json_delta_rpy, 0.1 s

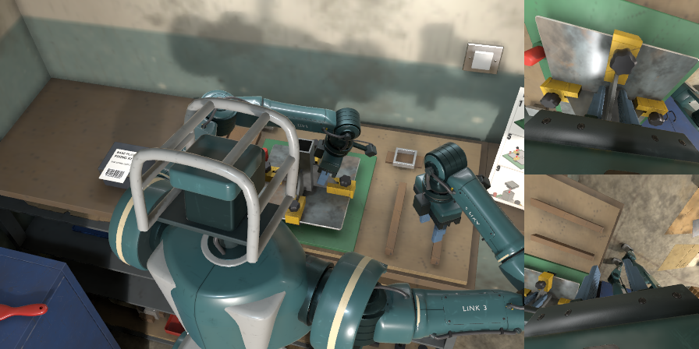R 364 -268 222, 0 0 -100, -70 -71 0, 44. L 496 45 99, -6 27 -96, -98 -19 0, 24. Base. Camera -409 -383 1280, 54 37 -76, 47 -88 -9

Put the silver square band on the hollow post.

{"left": {"position": {"x": 0.0, "y": 0.0, "z": 14.0}}}
